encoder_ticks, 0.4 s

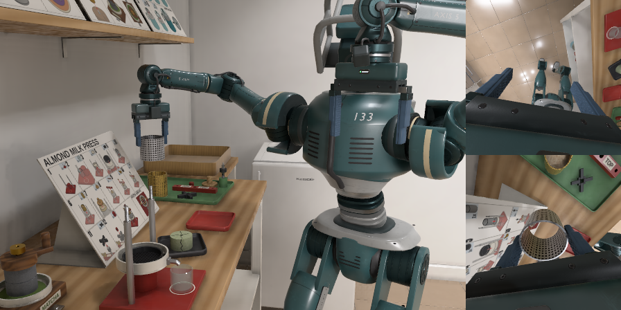R joints 57 119 -49 100 -73 98 -84, 231 -590 235, 1 0 -100, -95 31 -1, 76. L joints 149 39 -117 100 135 -97 53, 375 182 362, 0 0 -100, 0 -100 0, 110. Torso joints 412. Base. Camera 1111 502 491, -74 -64 -21, -65 76 0
2698,3398,1495,3180,1217,3163,1087,76,3749,2490,713,3190,3586,945,2652,110,412,0,0,2048

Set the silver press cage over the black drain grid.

2672,3324,1587,3338,1235,3175,1318,71,3749,2490,713,3188,3587,943,2651,110,411,0,0,2048
